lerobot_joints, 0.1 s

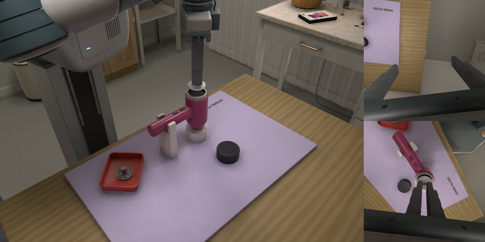R joints 109 25 -90 110 -71 92 -130, 513 -59 200, 0 0 -100, -57 82 0, 10. L joints 128 28 -116 63 -58 99 -150, 692 276 348, 0 0 -100, 0 100 0, 128. Torso joints 633. Camera 842 -577 568, -46 63 -63, 82 57 -3
{"right_j1.pos": 109.3, "right_j2.pos": 25.0, "right_j3.pos": -90.2, "right_j4.pos": 110.1, "right_j5.pos": -70.9, "right_j6.pos": 91.6, "right_j7.pos": -129.8, "right_grip.pos": 8, "left_j1.pos": 127.8, "left_j2.pos": 28.3, "left_j3.pos": -116.1, "left_j4.pos": 63.4, "left_j5.pos": -58.2, "left_j6.pos": 99.4, "left_j7.pos": -149.9, "left_grip.pos": 100, "t1.pos": 633.4}

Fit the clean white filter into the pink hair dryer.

{"right_j1.pos": 108.2, "right_j2.pos": 25.2, "right_j3.pos": -90.7, "right_j4.pos": 110.8, "right_j5.pos": -72.2, "right_j6.pos": 90.8, "right_j7.pos": -129.4, "right_grip.pos": 0, "left_j1.pos": 127.8, "left_j2.pos": 28.3, "left_j3.pos": -116.1, "left_j4.pos": 63.4, "left_j5.pos": -58.2, "left_j6.pos": 99.4, "left_j7.pos": -150.0, "left_grip.pos": 100, "t1.pos": 633.4}
